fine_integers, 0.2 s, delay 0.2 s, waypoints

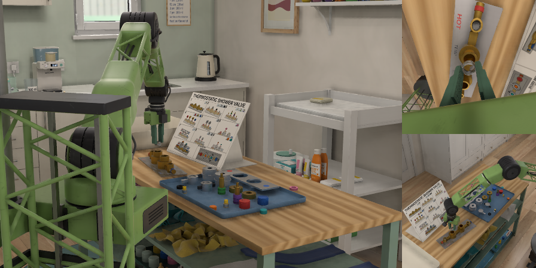R 1048 284 90, 0 0 -100, 93 -37 0, 26. Base. Camera -1179 -705 628, 92 33 -20, 34 -94 0
104754,28366,9011,-26039,-17563,14,2611,0,0,0

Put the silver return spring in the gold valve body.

104980,28545,7685,-26049,-17575,-81,1810,11,23,1
